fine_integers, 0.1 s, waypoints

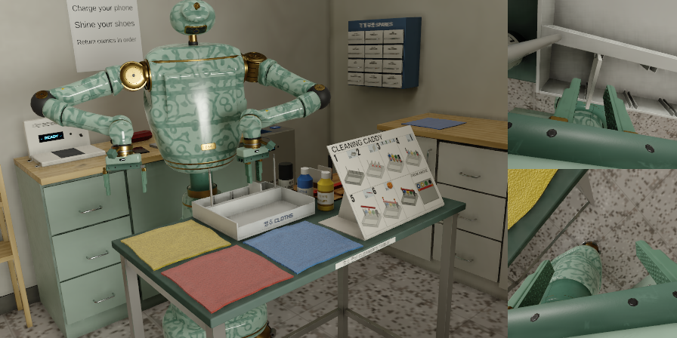R 273 -333 114, 16 -4 -99, -29 -96 0, 110. L 320 114 97, 1 1 -100, 26 -96 0, 32. Base. Camera 1879 -486 610, -90 35 -27, 37 93 -5
27262,-33262,11405,30781,-4517,2577,11000,32005,11382,9684,-31092,-4188,-141,3196,0,0,0

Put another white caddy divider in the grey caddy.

27267,-33267,11500,30783,-4518,2577,11000,31843,11875,13431,-31110,-4171,-184,3195,-2,40,-3
